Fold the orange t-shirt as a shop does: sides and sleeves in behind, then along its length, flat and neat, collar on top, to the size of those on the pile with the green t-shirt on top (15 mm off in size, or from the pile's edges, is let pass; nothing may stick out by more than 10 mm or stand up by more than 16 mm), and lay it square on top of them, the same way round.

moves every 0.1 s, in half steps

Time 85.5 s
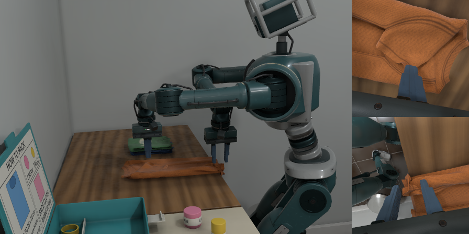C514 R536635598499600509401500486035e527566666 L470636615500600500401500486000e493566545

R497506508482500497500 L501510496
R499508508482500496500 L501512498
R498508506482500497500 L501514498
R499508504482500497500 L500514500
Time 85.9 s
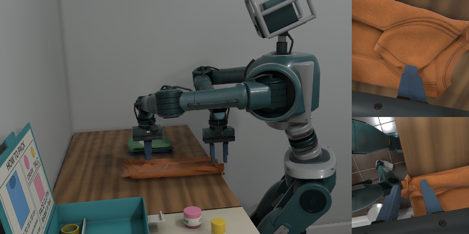C514 R535637599501600495401500486035e528569676 L470638615500600500401500486000e493567545

R500512504484500498500 L500514500
R499516502484500498500 L499516502
R500522500484500496500 L499516504
R502522501484500496500 L499516504
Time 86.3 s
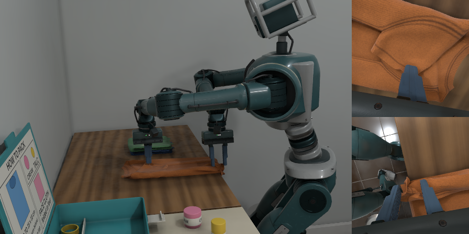C514 R535640600503598483401500486035e531574683 L470641615500600500401500486000e493569546

R501520503485500499500 L499514504
R500514504489502500497 L500512506
R500508506490502498509 L500508506
R499502508492500499500 L499506504
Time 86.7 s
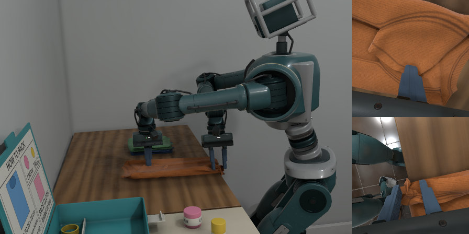C514 R535643601503596474401500487034e533578689 L470644616500600500401500486000e493570547

R498500510492500499500 L499506504
R498500510494500498500
R500500513494500498500 L500504504
R499500515
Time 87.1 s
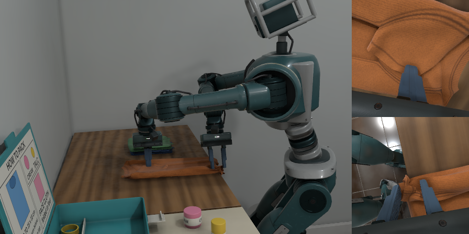C514 R535643603504595469401500487034e536579694 L470645617500600500401500486000e493571548

R499500515496500500500 L499502504
R499500515 L499502504
R501502515498500499500
R498500516498500499500 L499500502
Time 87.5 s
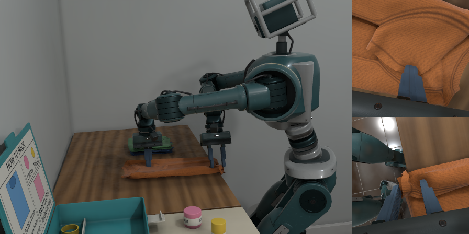C514 R535644606504594467401500487034e538579698 L470645618500600500401500486000e493571549

R499500515 L499500504
R499500508
hold
R500500500
hold
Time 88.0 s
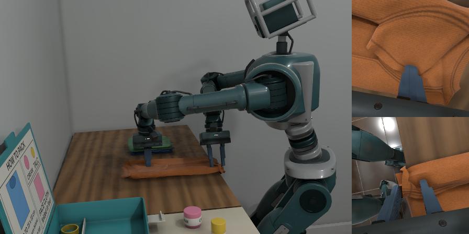C514 R534644608504594466401500487034e539579701 L470645618500600500401500486000e493571549

hold
R500500500505500498500
R501498498510500497500
R501498498512500496500
